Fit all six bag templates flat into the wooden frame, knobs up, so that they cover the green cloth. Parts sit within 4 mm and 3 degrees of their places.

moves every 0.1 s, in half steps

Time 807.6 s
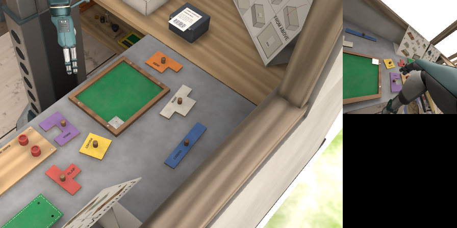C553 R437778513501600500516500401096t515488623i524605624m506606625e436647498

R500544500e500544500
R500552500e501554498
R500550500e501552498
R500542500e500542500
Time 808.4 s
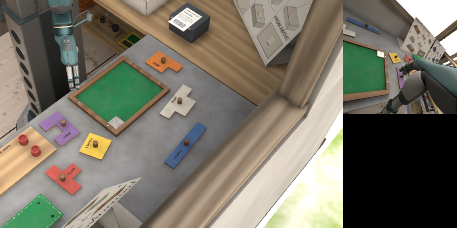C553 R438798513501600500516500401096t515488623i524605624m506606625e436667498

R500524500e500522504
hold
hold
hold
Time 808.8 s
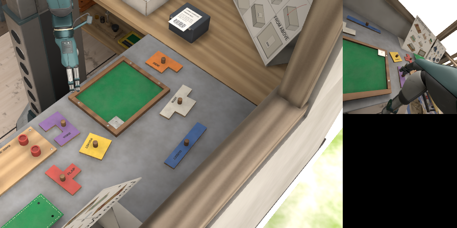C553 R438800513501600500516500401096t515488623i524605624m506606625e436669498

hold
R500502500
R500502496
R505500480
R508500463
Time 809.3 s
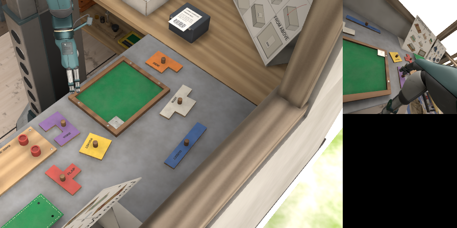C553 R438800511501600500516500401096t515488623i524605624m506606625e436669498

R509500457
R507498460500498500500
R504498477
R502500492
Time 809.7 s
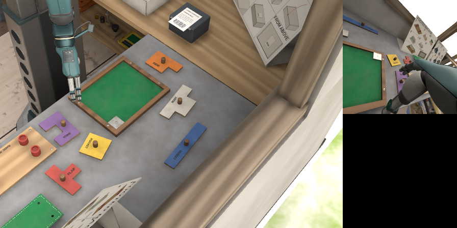C553 R440800503500600500517500401096t515488623i524605624m506606625e436664500

hold
hold
B498500500
B490500500
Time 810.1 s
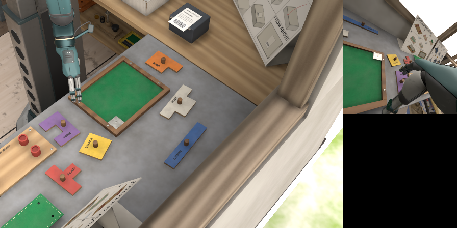C553 R439800503500600500517500401096t515488623i524605624m506606625e436664500

B478500500
B473500500
B480500500
hold
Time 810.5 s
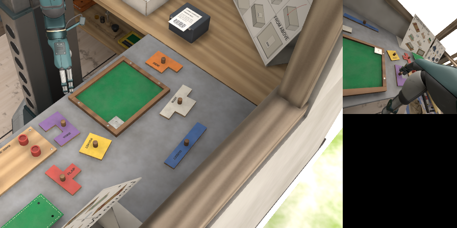C553 R432799511501600500517500401096t515488623i524605624m506606625e430665507

hold
hold
hold
hold
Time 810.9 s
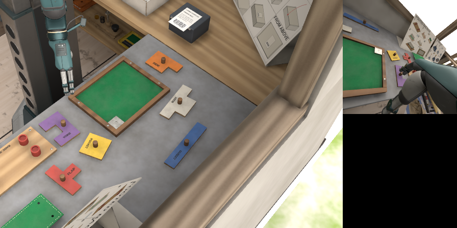C553 R433800510501600500517500401096t515488623i524605624m506606625e430665507

hold
hold
R530502485501498494500t500510501i500486501m500489500
R561502469502498489500t500511501i500485501m500488500
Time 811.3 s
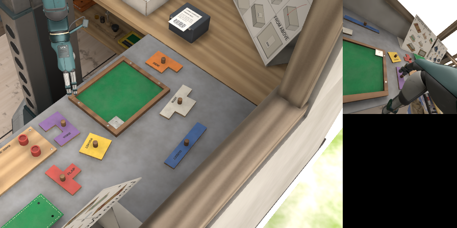C553 R436800509502600501517500402096t515490624i524601625m506604625e432664507

R587504456502498485500t500514501i500487500m500488500
R605504449504498481500t500512500i500489500m500488500
R612504445502500480500t500512500i500488500m500488500
R613504447502502480500t500512500i500488500m500488500
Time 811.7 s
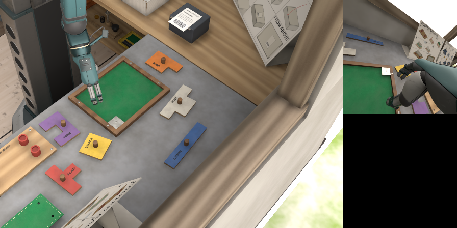C553 R457801498515599503518500402063t515507624i524583626m506587625e445662512

R612506448503504479500t500511500i500488500m500488500
R613506446503506479500t500510500i500488500m500488500
R612506445502506480500t500510500i500495500m500488500
R611504447501506479500t500509500i500496500m500495500
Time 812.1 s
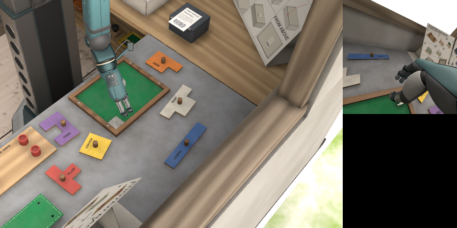C553 R483803486529595505515501401035t515520625i524569626m506572626e456665516

R611504447501506479500t500503500i500498500m500496500
R611506447501506479500t500504500
R611506447501506479500t500503499i500497499m500496499
R608508448501506479500t500501500i500499500m500499500
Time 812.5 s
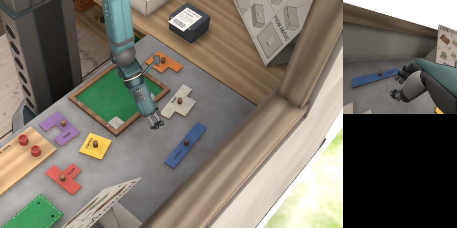C553 R508804475544590505510500401026t515526624i524567625m506567625e465673519

R605512449501506479500t500501500
R599518452501506482500i500501500
R571530463501504487500
R541536478499502490500
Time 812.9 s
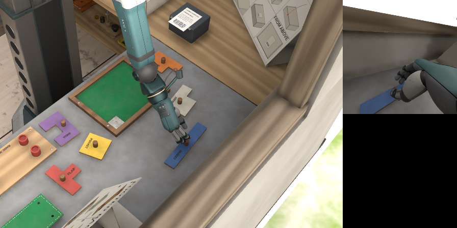C553 R529808465555584505507501400025t515526624i524567625m506567625e470686521

R516524489
R501510494
hold
R498502499
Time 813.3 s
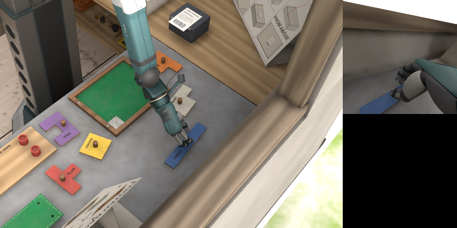C553 R532811464557582504506500400026t515526624i524567625m506567625e471692522

hold
hold
R498506499
R498514499
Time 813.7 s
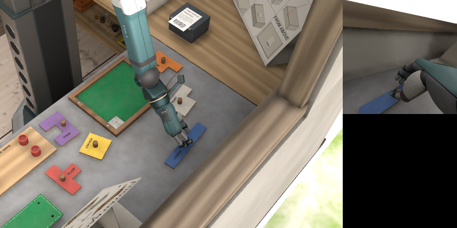C553 R532812464557582504506500400026t515526624i524567625m506567625e471692522

R498522499
R497528501
R497524501
R498518499t500505500i500496500m500495500
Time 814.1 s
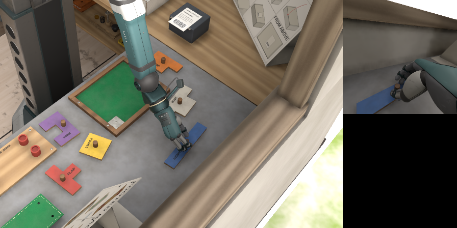C553 R532817464557582504506500400025t515527624i524567625m506567625e471697522

R498510499499502497500
R498504499t500505500i500496500m500494500
R497504501500500500500t500505500i500496500m500495500
R500502500t500504500i500496500m500495500
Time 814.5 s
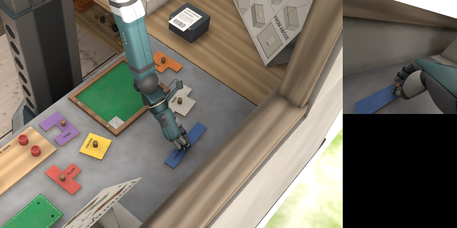C553 R531819464557582503505500400013t515533625i524562625m506560626e470699522

Rt500505500i500496500m500494500
Rt500500499i500495500m500500499
Ri500495500
Rt500504499i499500500m500497499
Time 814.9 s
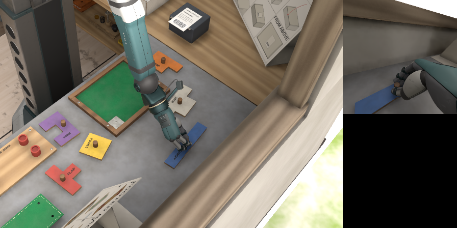C553 R531819464557582503505500400011t515532624i524557626m506560625e470699522

Rt500509498i499500499m500494499
R500498500t500508499m500495499
R500482500
R496464502i500498499
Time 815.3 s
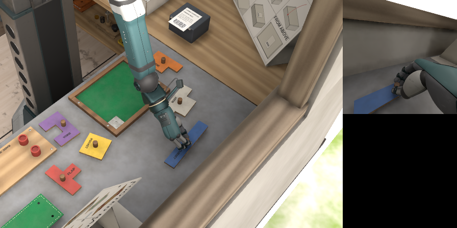C553 R531816464557582503505500400010t515534625i524559625m506559626e470698522

R486448512
R471440525499500502500
R448444544
R431458561500500504500t500507498m500495498
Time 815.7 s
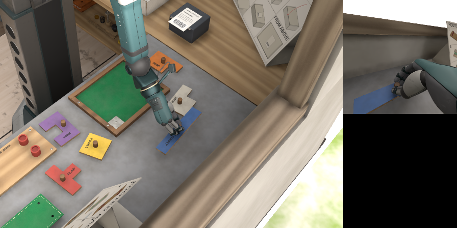C553 R522804471556583502505499400010t515534625i524559625m506559626e469682521

R421474570500500504500t500508498
R417486574498500503500i499497500
R416492575497500505500
R414494577
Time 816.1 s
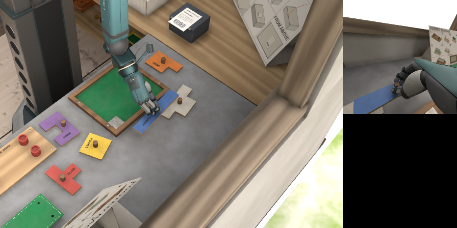C553 R503801486554584500505497400009t515534625i524559626m507559626e466672521

R414496577500502504500
R413498576500502504500
R414504574500502504500
R414510574500504504500
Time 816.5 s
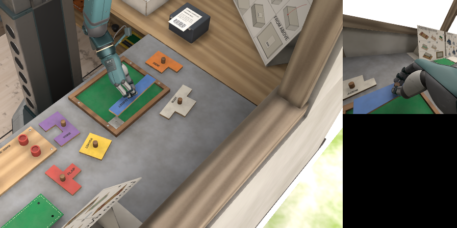C553 R484801502551586498503496400009t515534625i524559626m507559626e463671519

R414510574498504503500
R413510576498506503500
R414514574500506504500
R422520568500508504500
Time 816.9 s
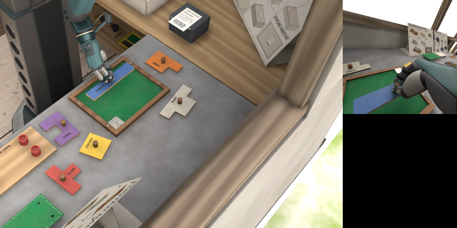C553 R467803516548588495499495400009t515534625i524559626m507559626e459680514

R443528550499506502500
R465530531499504502500
R484520516
R492508505
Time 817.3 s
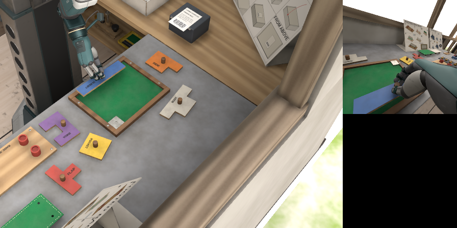C553 R458808524547588493496494400009t515534625i524559626m507559626e455692511

hold
hold
R500500500500500500500
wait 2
R498504499499500502500
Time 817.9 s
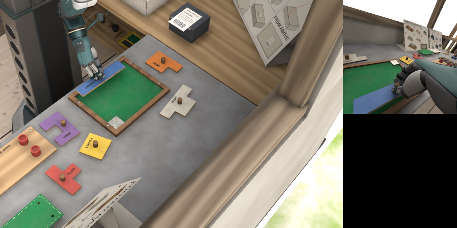C553 R458808524546588493496494400009t515534625i524559626m507559626e455693511

R494510499500498504500
R494514499500498504500
R494514499
R498512499499500502500
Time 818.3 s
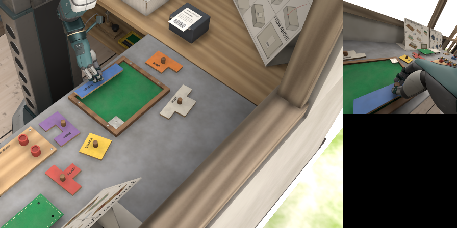C553 R456811524544589493496494400009t515534625i524559626m507559626e454695511

R502512497499498502500
R504514498
R504516500500498500500
R502516501
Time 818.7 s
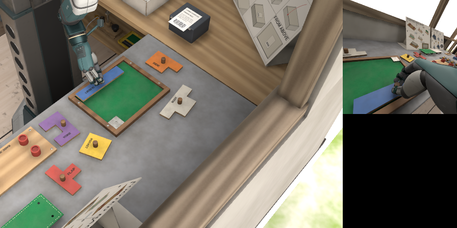C553 R457815523544590493498493400009t515534625i524559626m507559626e454698511

R500512500
R496508500500502500500
R493502500
R493500500500502500500
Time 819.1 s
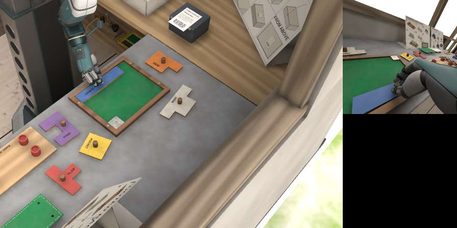C553 R456816524544590493497493400009t516534625i524559626m507559626e454700511

R493500500500502500500
R496500500500502500500
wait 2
Rt500504499i500499499m500498499
Rt500501500i500500501m500500501
Rt500498500i500502500m500502500
Rt500496500i500504500m500504500
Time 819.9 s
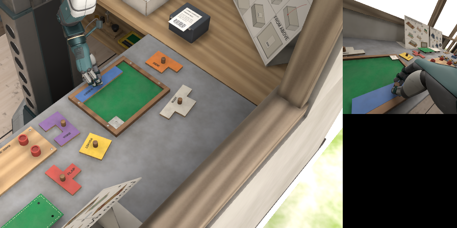C553 R455816524544590492496493400012t516533625i524560626m507559627e453700510

Rt500491499i500509499m500510499
Rt500493499m500508499
Rt500496500i500504500
Rm500501500
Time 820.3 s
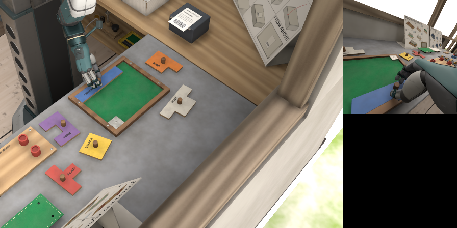C553 R455816523544590492496493400028t515525625i524568626m507568626e453700510

Rt500501500m500499500
hold
R499488497500502500500
R496470491
R493456468501510498500
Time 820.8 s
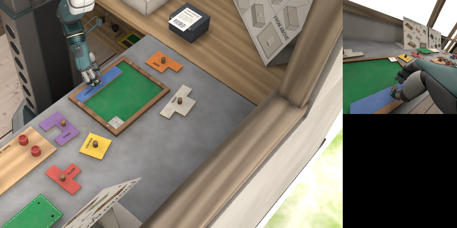C553 R455812522544590492494494400026t516526624i524567626m507567625e452697510

R487446436500518496500
R480454409501524494500
R474472391502526492500
R472484383502526492500
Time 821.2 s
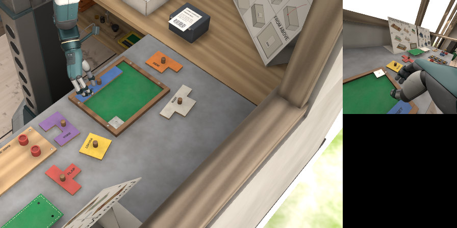C553 R452804504546588485478495403026t516526624i524567626m507567625e442680506

R473488381501524494500
R471492380500522493500
R468494381500522493500
R468498381500520493500
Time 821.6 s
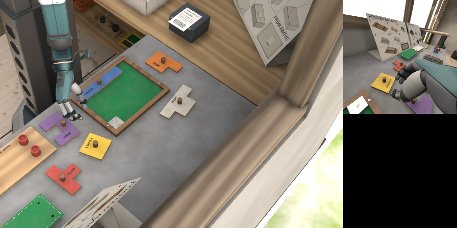C553 R446802474548584477459498409026t516526624i524567626m507567625e432672505

R468502381500518493500
R470506382500518493500
R470508382500516493500
R469512384499514495500
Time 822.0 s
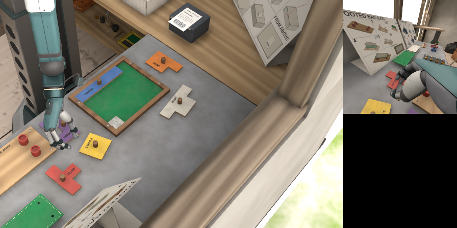C553 R441804447550582471448501414026t516526624i524567626m507567625e426675503

R470516387499514495500
R473524405499512495500
R480532439498508496500
R486530468
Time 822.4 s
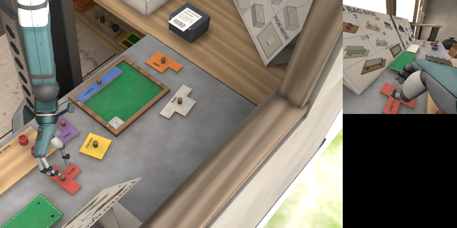C553 R437808430551580467443503418026t516526624i524567626m507567625e422685502

R491516488498502499500
R495506497
hold
hold
hold
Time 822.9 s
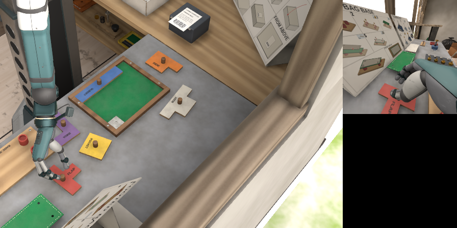C553 R436811428551579466442503419026t516526624i524567626m507567625e422688502

R500508500
R500516500
R500524500
R500528500
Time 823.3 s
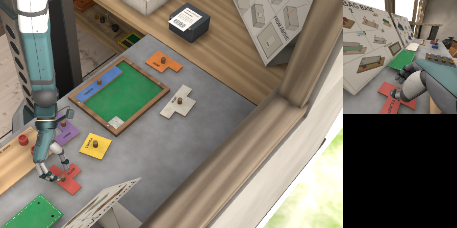C553 R436814428551579466442503419026t516526624i524567626m507567625e422691501

R499526502
R499518502t500505500i500494500m500495500
R500510500
R500504500t499505500i500494500m500495500
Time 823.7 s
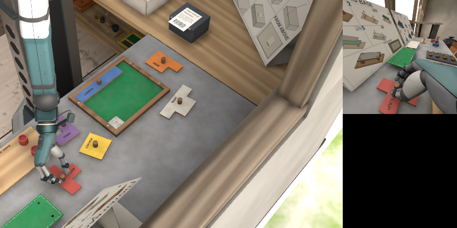C553 R436818428551579466442503419019t516530624i524563626m507564625e422695502

R500502500t499504500i500495500m500495500
R500502500t500504500i500494500m500495500
Rt500505500i500494500m500494500
Rt500500499i500493500m500500499
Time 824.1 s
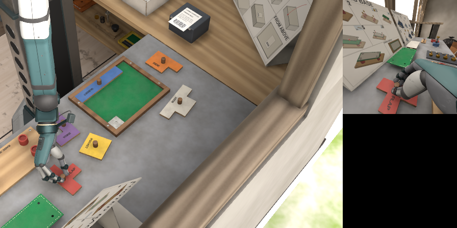C553 R436819428551579466442503419011t515532625i524557626m507559626e422696502

Rt500504499i499498499m499498499
Rt501507498i499498498m499497498
R500496500t501506498i499500498
R498492499502496504500i500499499
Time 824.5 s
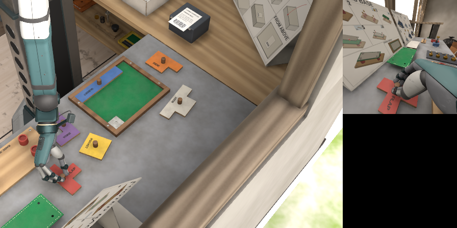C553 R436818428551579466442503419010t515533624i524557625m506559625e422695502

R501490498508488514500t500504499
R502490497515478525500
R504492493520468533500
R507494492520460537500
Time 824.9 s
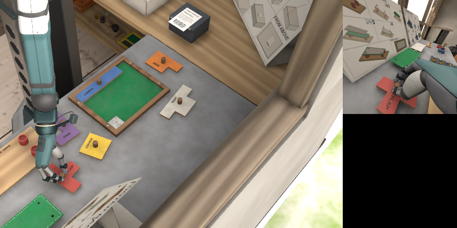C553 R436817428540590482455502411010t515533624i524557625m506559625e422691502

R508496495516454540500
R505496496511450539500t500505499
R507496497508450537500
R508496498504448537500
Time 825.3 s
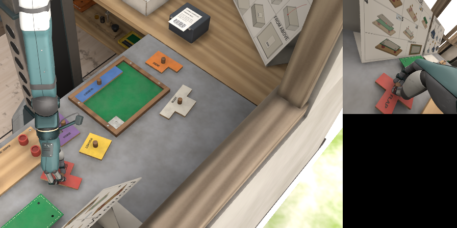C553 R436817428515599501490502401009t515533624i524556625m506559625e423689502

R508498498499448537500i499498500
R506500501497448536500
R505500503493448535500
R507500504489448533500
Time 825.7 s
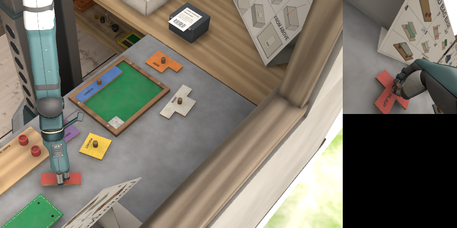C553 R437817428487599498529502404009t515534624i523556626m506559625e426689502

R507502504487450534500
R506502506482452534500
R505504508477452535500
R505504508472456535500
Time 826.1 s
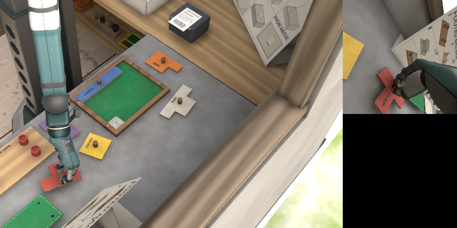C553 R437817428466591476562502421009t515534624i523556626m506559625e428689502

R503506507476466528500
R501508505481476521500t499504499i500499499
R500512504488486512500
R499512502495496504500t499503499m500498499
